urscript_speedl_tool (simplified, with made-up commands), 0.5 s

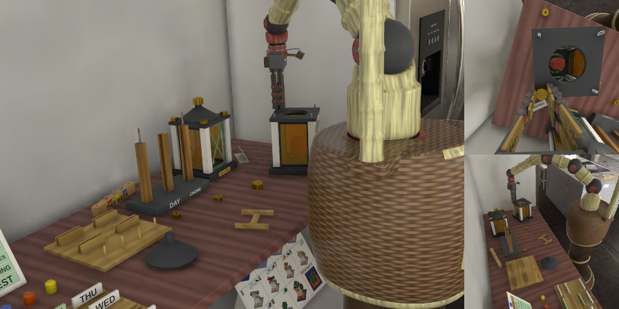R 137 473 2007, 0 100 0, -22 0 -98, 25. Base. Camera 697, -2 31 95, 100 7 0

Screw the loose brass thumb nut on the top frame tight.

speedl(in_tool([-0.001, 0.001, 0.000, 0.00, 0.00, 1.94]), a=5)
rq_move(230)
set_base([0.000, 0.000, 0.000])
